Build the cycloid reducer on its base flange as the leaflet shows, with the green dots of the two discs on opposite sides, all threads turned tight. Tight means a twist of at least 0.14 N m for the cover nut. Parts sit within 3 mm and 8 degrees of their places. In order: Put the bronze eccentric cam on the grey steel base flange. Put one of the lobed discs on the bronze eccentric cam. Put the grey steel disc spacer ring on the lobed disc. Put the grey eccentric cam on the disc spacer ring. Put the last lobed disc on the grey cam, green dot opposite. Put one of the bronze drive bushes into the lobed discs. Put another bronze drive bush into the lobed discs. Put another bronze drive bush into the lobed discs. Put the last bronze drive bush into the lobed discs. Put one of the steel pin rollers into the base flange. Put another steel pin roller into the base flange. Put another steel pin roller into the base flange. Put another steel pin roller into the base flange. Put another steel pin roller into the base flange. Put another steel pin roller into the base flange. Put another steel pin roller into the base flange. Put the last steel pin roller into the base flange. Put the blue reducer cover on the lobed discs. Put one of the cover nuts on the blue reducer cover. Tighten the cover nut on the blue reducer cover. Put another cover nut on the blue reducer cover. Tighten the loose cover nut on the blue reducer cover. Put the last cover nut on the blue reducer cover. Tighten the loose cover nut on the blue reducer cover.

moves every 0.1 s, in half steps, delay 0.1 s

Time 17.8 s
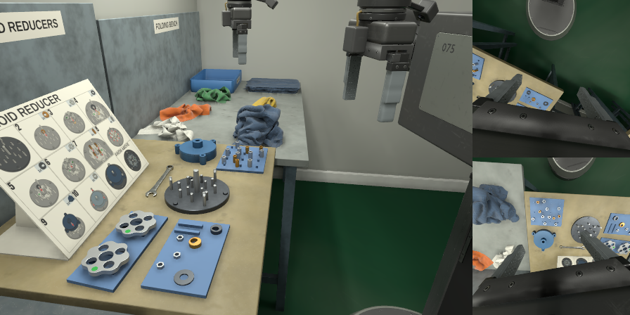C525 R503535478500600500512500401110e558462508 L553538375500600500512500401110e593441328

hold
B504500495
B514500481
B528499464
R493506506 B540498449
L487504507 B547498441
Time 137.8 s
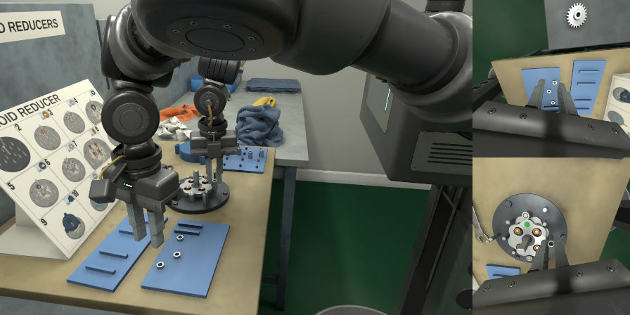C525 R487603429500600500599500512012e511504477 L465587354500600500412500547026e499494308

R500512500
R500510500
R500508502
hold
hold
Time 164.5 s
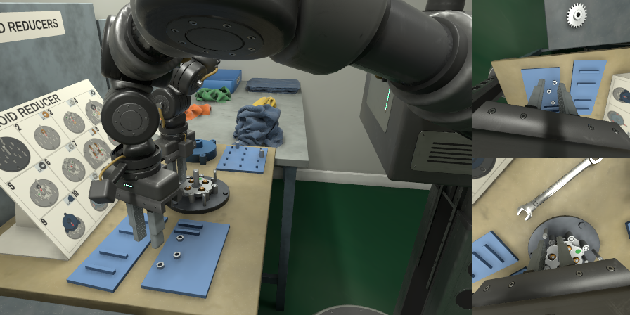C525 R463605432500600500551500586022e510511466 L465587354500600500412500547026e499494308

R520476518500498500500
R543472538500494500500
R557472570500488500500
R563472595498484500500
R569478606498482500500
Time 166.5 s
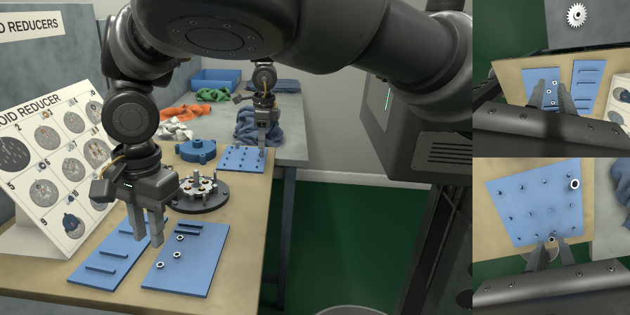C525 R521602485499600500515500599026e533499535 L465587354500600500412500547026e499494308

R502514500500500500497
R502518500
R500516500
R500512500
R500508500
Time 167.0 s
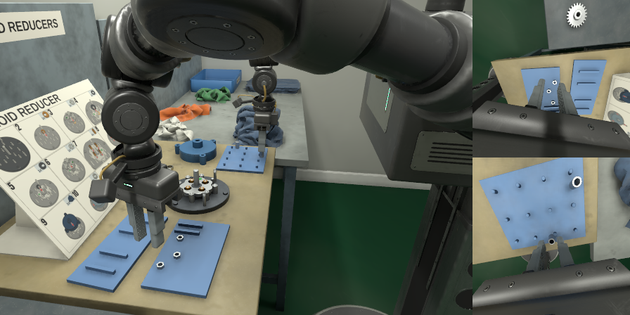C525 R521605485500600500515500599023e532501534 L465587354500600500412500547026e499494308

hold
R500502500
hold
R500500500500500500488
hold
hold
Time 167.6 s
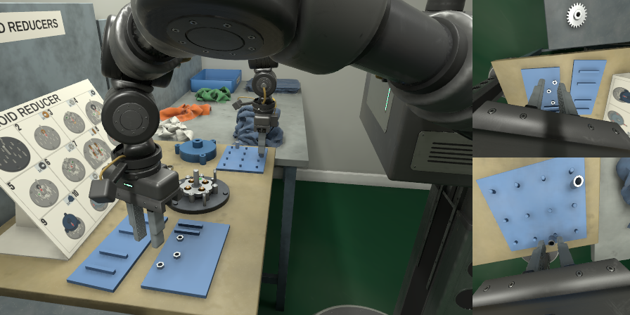C525 R521607485500600500515500599023e532502534 L465587354500600500412500547026e499494308

hold
R500502500
R500504500
R500506500
hold
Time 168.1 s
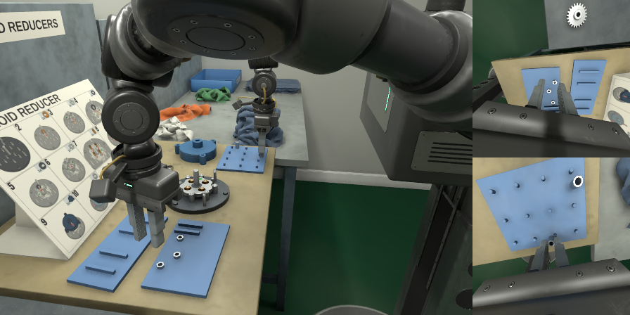C525 R521607485499600500515500599013e532502534 L465587354500600500412500547026e499494308

R500506498
hold
hold
R500490498
R497476496500498498493
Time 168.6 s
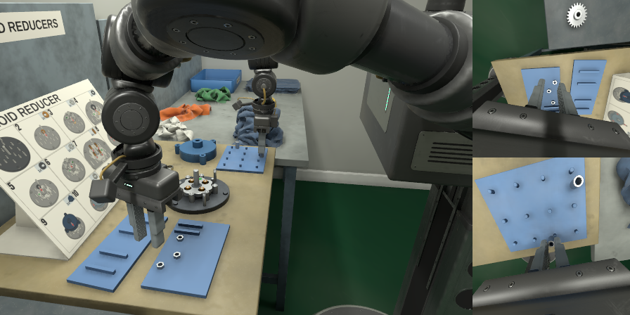C525 R521607485500600500515500599013e532503534 L465587354500600500412500547026e499494308

R480464484500496500493
R459462468500494500493
R431466451500492500500
R410470439500488500500
R400476431500486500500
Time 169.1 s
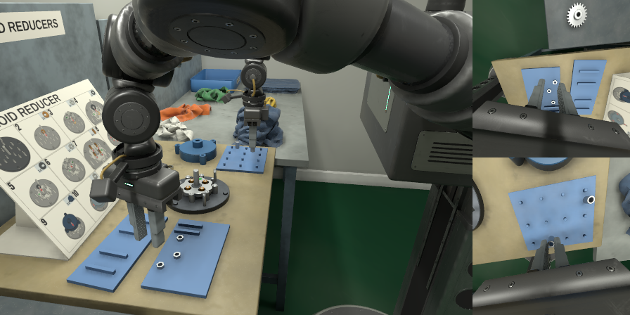C525 R511599478500600500510500600012e529497529 L465587354500600500412500547026e499494308

R399480427500484500500
R403484426500482502500
R405488424500482502500
R408492421500482502500
R409496417500482500500e468508386
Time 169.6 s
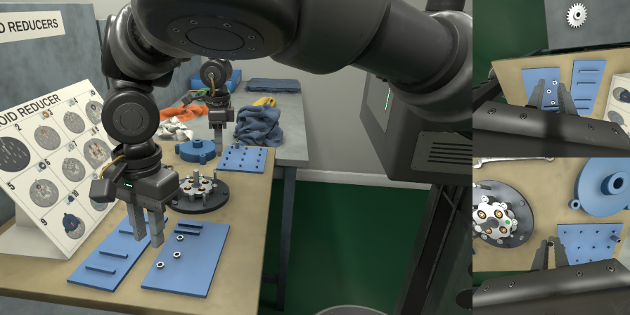C525 R486595459501600500495500600012e518496506 L465587354500600500412500547026e499494308

R412500412500482502500e473514379
R419502404498482502500e478524372
R434510399498484502500e486532370
R452516396500486502500
R478520411500490502500
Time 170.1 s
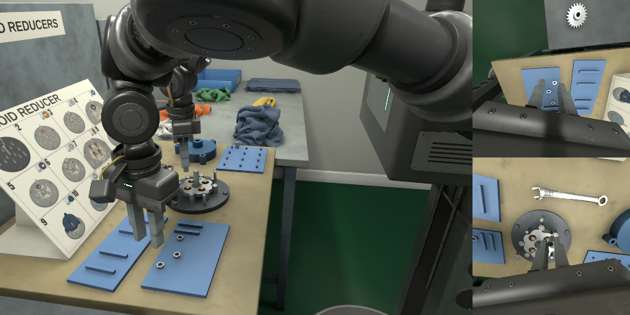C525 R466595435501600500480500598012e512501475 L465587354500600500412500547026e499494308

R498520431500492502500
R507514464
R504504489
hold
hold
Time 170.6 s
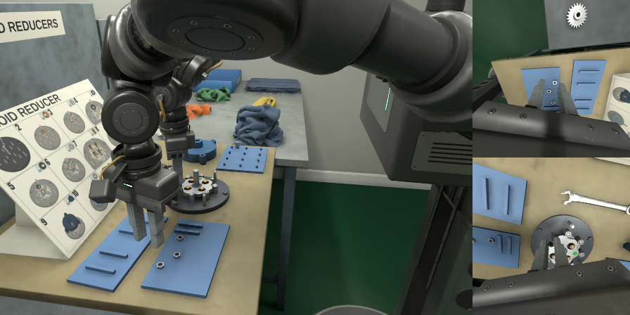C525 R465598423500600500475500597012e512506459 L465587354500600500412500547026e499494308

hold
R502502500
R502506502
R500508502
R500510502
